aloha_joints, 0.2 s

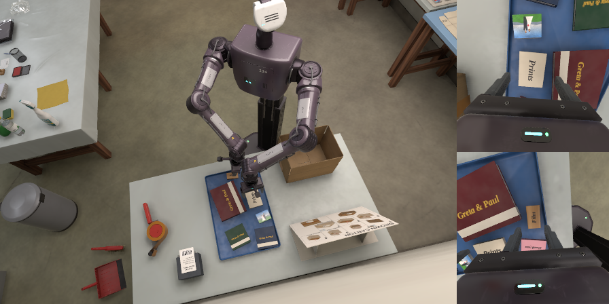R joints 85 -4 -129 76 -59 -2 51, 452 -5 105, 8 -13 -99, -84 -54 0, 48. L joints 83 19 -124 74 -55 -6 10, 534 153 105, 12 11 -99, 67 -75 0, 94. Torso joints 919. Base. Camera 919 352 1492, -36 -28 -89, -45 89 -10
[1.456, 0.329, -2.161, 1.298, -0.965, -0.111, 0.180, 0.86, 1.488, -0.074, -2.246, 1.323, -1.022, -0.032, 0.884, 0.44, 0.919, 0.000, 0.000, 0.000]

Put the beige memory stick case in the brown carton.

[1.402, 0.299, -2.179, 1.228, -0.923, -0.112, 0.158, 0.86, 1.398, -0.072, -2.222, 1.240, -1.027, -0.082, 0.818, 0.44, 0.918, 0.000, 0.000, 0.000]
